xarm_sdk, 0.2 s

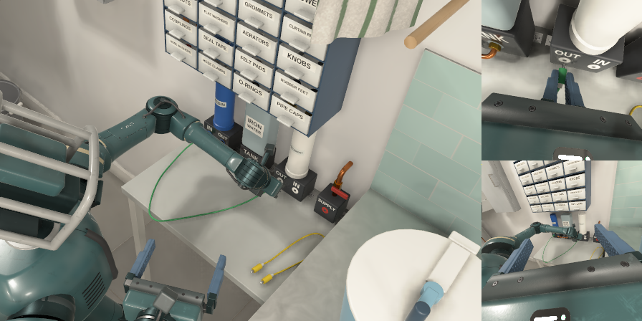R 313 -132 454, 32 94 -7, 95 -32 4, 110. L 571 364 46, 45 46 -77, 70 -71 -1, 13. Base. Camera 316 -580 1149, 11 68 -72, 99 -9 7
right.set_servo_cartesian([312.9, -132.1, 453.7, 151.7, -85.4, 99.6])
right.set_gripper_position(850)
left.set_servo_cartesian([571.0, 363.9, 46.1, -179.1, -39.6, 44.2])
left.set_gripper_position(103)
base.move(0.0, 0.0, 0.0)

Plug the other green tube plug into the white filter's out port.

right.set_servo_cartesian([312.8, -132.1, 453.6, 151.8, -85.4, 99.5])
left.set_servo_cartesian([576.2, 368.8, 47.0, -179.1, -39.7, 44.2])
left.set_gripper_position(3)
base.move(0.1, 0.1, 0.0)
